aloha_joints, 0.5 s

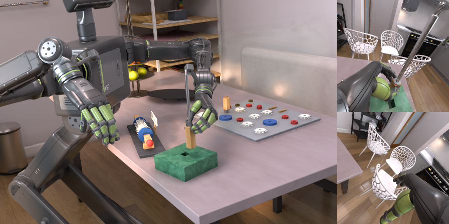R joints 94 112 -66 130 -96 84 -141, 299 -463 266, -1 0 -100, 94 -35 -1, 96, tips 15 -12 123, 21 106 124, 4 106 125, -13 107 122, -28 104 102. L joints 85 34 -101 108 84 -18 63, 414 -87 147, -40 -68 -61, -87 50 1, 18, tips 15 -30 124, 25 -63 125, 6 -63 125, -10 -43 56, -22 -42 50. Torso joints 339. Base. Camera 816 -1284 604, -35 89 -30, 93 35 -8
[1.481, 0.593, -1.763, 1.888, 1.463, -0.309, 1.095, 0.18, 0.015, -0.030, 0.124, 0.025, -0.063, 0.125, 0.006, -0.063, 0.125, -0.010, -0.043, 0.056, -0.022, -0.042, 0.050, 1.647, 1.951, -1.154, 2.273, -1.676, 1.459, -2.469, 1.00, 0.015, -0.012, 0.123, 0.021, 0.106, 0.124, 0.004, 0.106, 0.125, -0.013, 0.107, 0.122, -0.028, 0.104, 0.102, 0.339, 0.000, 0.000, 0.000]

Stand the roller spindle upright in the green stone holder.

[1.450, 0.549, -1.770, 1.867, 1.333, -0.293, 1.207, 0.03, 0.020, -0.064, 0.108, 0.022, -0.045, 0.118, 0.005, -0.047, 0.118, -0.010, -0.044, 0.055, -0.021, -0.041, 0.051, 1.648, 1.947, -1.147, 2.271, -1.673, 1.466, -2.469, 1.00, 0.015, -0.012, 0.123, 0.021, 0.106, 0.124, 0.004, 0.106, 0.125, -0.013, 0.107, 0.122, -0.028, 0.104, 0.102, 0.338, 0.000, 0.000, 0.000]
